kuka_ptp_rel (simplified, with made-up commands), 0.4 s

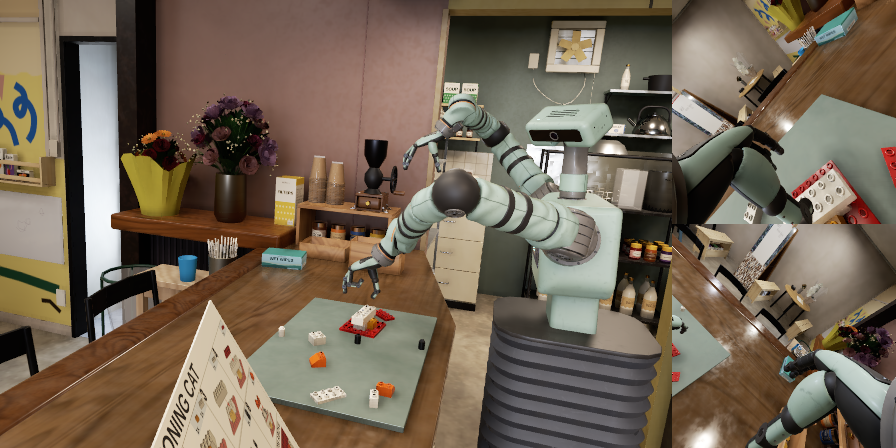R joints 132 65 -81 108 -114 105 -142, 420 -103 421, 0 0 -100, 100 0 0, 81, tips 13 -10 103, 18 89 104, 3 90 105. L joints 103 64 -110 115 67 -59 108, 514 184 101, 4 -1 -100, -100 2 -4, 43, tips 13 -2 101, 13 -78 103, 6 -36 62. Torso joints 311. Base. Camera 215 1400 526, 29 -94 -19, -95 -31 6

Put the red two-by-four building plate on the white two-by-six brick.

R: PTP_REL {A1 0.03, A2 -0.10, A3 0.00, A4 -0.01, A5 -0.02, A6 0.03, A7 0.07}
L: PTP_REL {A1 6.30, A2 -17.87, A3 -2.49, A4 -0.89, A5 20.15, A6 -26.30, A7 42.77}
L: GRIP(29.7)
L: SET_thumb({thumb_x 0.3, thumb_y -3.5, thumb_z -3.5})
L: SET_index({index_x 0.5, index_y 5.7, index_z -6.7})
